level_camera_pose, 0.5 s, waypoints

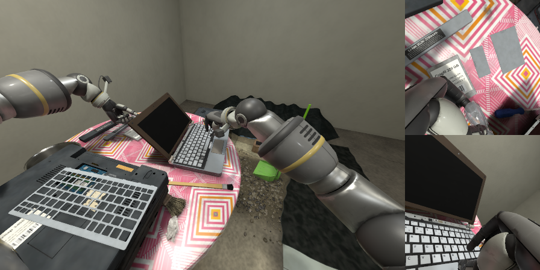R 27 302 406, -16 96 24, -53 -29 80, 7, tips 13 25 105, 13 53 106, 6 37 62, -8 34 55, -18 33 50. L -275 288 488, 95 31 -7, 28 -92 -26, 7, tips 13 -25 104, 13 -50 105, 5 -38 52, -9 -36 47, -18 -35 43. Camera 387, 0 62 79, 100 0 0
R507576352484596524447471580007t500500500i500500500m500500500r500500500l500500500 L431572372595531493528408474007t500500500i500500500m500500500r500500500l500500500

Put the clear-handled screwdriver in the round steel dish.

Rt500501500 L417555362583553514555422470000t501475489i505524488r500501500l501501501
